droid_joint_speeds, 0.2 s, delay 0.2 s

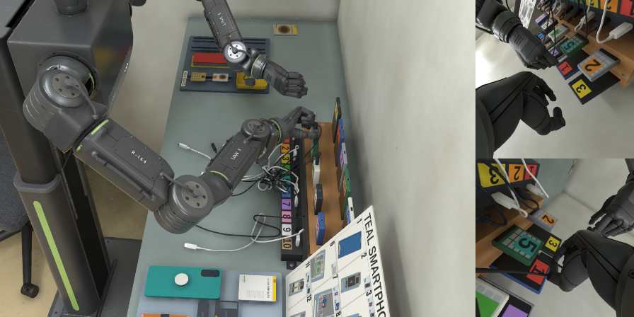R joints 54 20 -85 90 -24 -30 4, 590 84 148, 97 5 -25, -6 100 0, 0, tips 13 33 90, 16 44 91, 6 37 54, -8 33 49, -18 34 44. L joints 67 64 -104 118 -48 -40 36, 551 207 191, 96 23 -14, -23 97 0, 6, tips 14 -26 90, 15 -53 92, 5 -37 62, -9 -34 55, -18 -32 50. Torso joints 792. Base. Camera 492 -991 1109, -7 70 -71, 99 11 0

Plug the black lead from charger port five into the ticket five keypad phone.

[0.00, 0.00, 0.00, 0.00, 0.00, 0.00, 0.00, 1.00, 0.000, 0.000, 0.000, 0.000, 0.000, 0.000, 0.000, 0.000, 0.000, 0.000, 0.000, 0.000, 0.000, 0.000, 0.000, 0.00, 0.00, 0.00, 0.00, 0.00, 0.00, 0.00, 0.93, 0.000, 0.000, 0.000, 0.000, 0.000, 0.000, 0.000, 0.000, 0.000, 0.000, 0.000, 0.000, 0.000, 0.000, 0.000, 0.000, 0.000, 0.000, 0.00]
